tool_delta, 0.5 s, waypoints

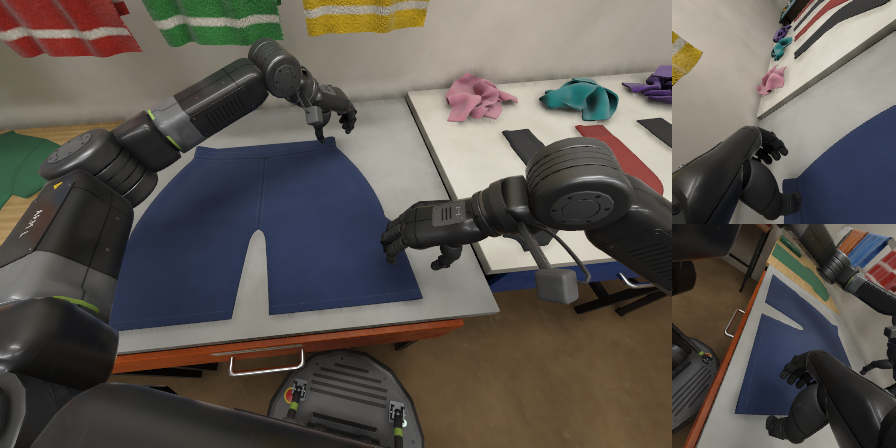R 122 382 175, 0 100 0, -97 0 23, 55, tips 15 12 124, 21 82 125, 4 82 125, -12 82 121, -27 85 109. L -14 383 520, -2 98 20, -87 8 -48, 54, tips 15 -13 124, 21 -81 126, 4 -82 125, -12 -83 122, -27 -85 109. Base. Head 11 48. Camera 631, -2 84 55, 100 3 0

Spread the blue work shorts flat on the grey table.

R514497525498501480501t500500500i500500500m500500500r500501500 L476502530496519520501t500500500i500500500m500500500r500500500 B500500500 E501502
